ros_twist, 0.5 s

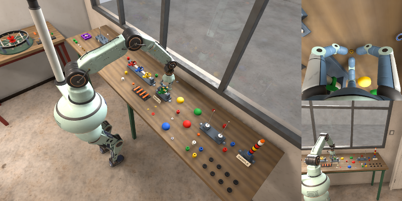R 562 -188 5, 0 0 -100, 56 -83 0, 24, tips 0 -20 133, 17 10 132, -17 10 133. Base. Camera -192 -851 1021, 42 49 -76, 76 -65 0

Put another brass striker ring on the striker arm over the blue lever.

twist: {linear: {x: 0.000, y: 0.000, z: -0.010}, angular: {x: 0.00, y: 0.00, z: 0.00}}
gripper: {position: 0.015}
thumb: {thumb_x: 0.000, thumb_y: 0.008, thumb_z: -0.001}
index: {index_x: -0.008, index_y: -0.006, index_z: 0.000}
middle: {middle_x: 0.008, middle_y: -0.004, middle_z: -0.001}
cmd_vel: {linear: {x: 0.000, y: 0.000}, angular: {z: 0.000}}
